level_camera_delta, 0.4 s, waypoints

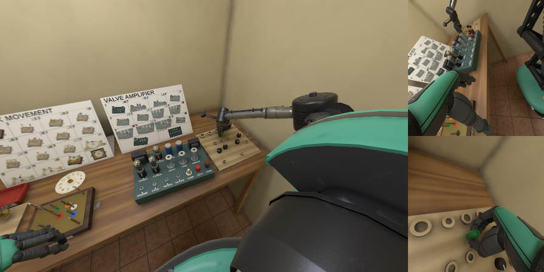R 105 548 620, -1 100 0, 32 0 95, 13, tips 16 35 123, 24 63 125, 5 62 124, -10 40 62, -21 39 56. L -379 426 17, 0 100 0, -62 0 -79, 96, tips 15 12 123, 21 -106 124, 4 -106 125, -13 -107 122, -28 -104 102. Base. Head -37 42. Camera 589, 1 68 73, 100 -1 0

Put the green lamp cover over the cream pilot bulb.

R477459460501499499487t504530486i497482493m500485493r500501496l500500497 L500500500 B500500500
